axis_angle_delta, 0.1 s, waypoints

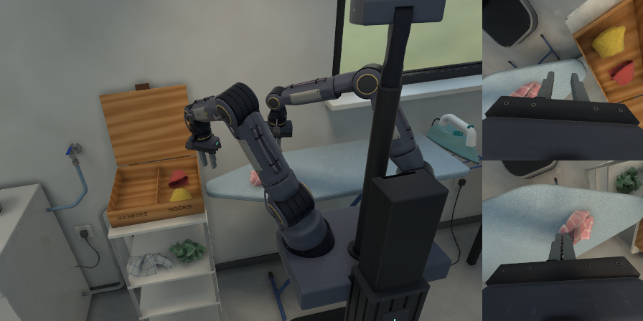R 413 146 1063, 10 0 -100, 22 98 3, 2. L 405 411 1055, 7 -8 -99, 64 77 -2, 30. Base. Camera -699 456 1745, 84 -13 -53, -19 -98 -7

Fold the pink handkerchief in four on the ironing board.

right position: 1.4 -3.3 5.9; rotation: -0.25 0.89 -0.38 0.8; gripper: 0.0
left position: -1.5 -1.3 0.4; rotation: -0.57 -0.51 -0.65 4.4
base: 0.0 -0.1 0.0
